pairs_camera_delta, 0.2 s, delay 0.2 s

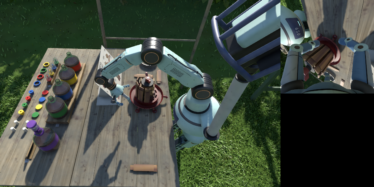R -92 44 1172, 52 57 64, -66 -20 72, 109, tips 0 -31 146, 37 21 147, -98 57 127. Base. Camera 1165, 3 -61 -79

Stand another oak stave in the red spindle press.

position x=+19 y=+64 z=-19 rotation rx=-19.2 ry=-28.0 rz=-25.1 grip=-1 thumb thumb_x=+0 thumb_y=-1 thumb_z=+0 index index_x=+0 index_y=+0 index_z=+0 middle middle_x=+0 middle_y=+0 middle_z=+0 | base forward=+0 left=+0 turn_left=+0.0
